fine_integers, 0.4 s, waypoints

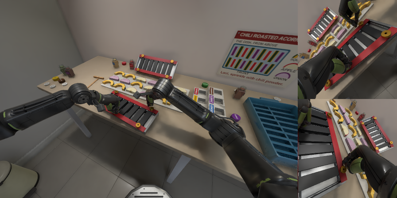R 532 -8 52, 0 0 -100, 96 29 0, 0, tips 15 46 121, 25 49 125, 3 47 124, -10 44 54, -22 43 49. L 487 187 43, 0 0 -100, -76 65 0, 0, tips 15 -43 124, 23 -49 125, 6 -49 124, -10 -43 56, -21 -41 51. Base. Head 0 44. Camera 101 1 512, 72 0 -69, 0 -100 0
53196,-835,5168,-18655,-25245,40,0,1454,4638,12056,2456,4908,12534,317,4677,12356,-1049,4370,5433,-2239,4294,4906,48651,18686,4285,-13137,28499,-3,0,1483,-4289,12351,2301,-4859,12518,565,-4863,12438,-990,-4332,5576,-2147,-4143,5094,0,0,0,-8,7675

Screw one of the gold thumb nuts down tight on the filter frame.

53030,-950,7210,-16637,-26565,116,2501,1367,2343,12347,2554,6821,12689,502,6720,12630,-1026,4125,6095,-2116,4040,5649,48653,18786,2984,-13169,28534,140,0,1694,-5532,11891,2145,-4321,12325,594,-4384,12223,-1009,-4313,5569,-2172,-4148,5202,9,10,1,88,7675
